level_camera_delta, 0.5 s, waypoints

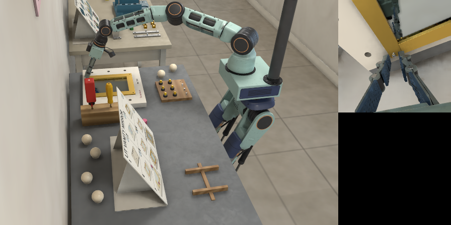R -395 1049 1754, -39 92 -1, 2 0 -100, 21. Base. Camera 1109, 2 59 80, 100 -3 0

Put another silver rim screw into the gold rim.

R514473499501491500503 B500500500
